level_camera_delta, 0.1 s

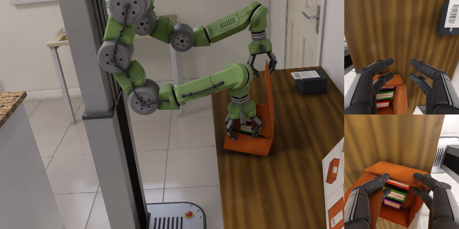R 179 751 1168, 10 98 19, -99 9 7, 49, tips 18 -32 147, 18 33 146, -18 33 147, -18 -33 147. L 315 677 1516, 11 99 -1, 99 -11 -6, 36, tips 19 26 147, 18 -26 147, -18 -26 147, -18 25 146. Base. Camera 849, -5 49 87, 99 11 0

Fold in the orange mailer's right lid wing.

R496512502502499510508t502492502i500500500m500500500r500500500 L503501499500500500501t500500500i500500500m500500500r500500500
